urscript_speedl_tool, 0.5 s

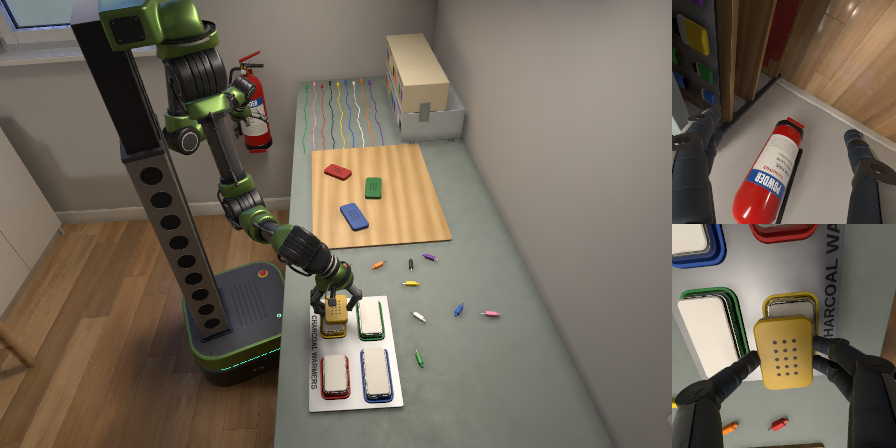R -48 898 687, -1 100 1, -100 0 -4, 50, tips 0 -32 144, 12 35 146, -12 35 146. L -429 947 1725, 18 88 45, -89 33 -30, 126, tips 0 75 145, 12 -74 147, -12 -74 147. Base. Camera 1813, -4 67 75, 100 6 0

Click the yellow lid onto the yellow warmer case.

speedl(in_tool([0.016, 0.012, 0.026, -0.02, -0.01, 0.00]), a=5) # right
rq_move(183) # right
set_thumb([0.000, 0.000, 0.002]) # right
set_index([0.000, 0.000, 0.000]) # right
set_middle([0.000, 0.000, 0.000]) # right
speedl(in_tool([0.000, 0.000, 0.000, 0.00, 0.00, 0.00]), a=5) # left
rq_move(0) # left
set_thumb([0.000, 0.000, 0.000]) # left
set_index([0.000, 0.000, 0.000]) # left
set_middle([0.000, 0.000, 0.000]) # left
set_base([0.000, 0.000, 0.000])
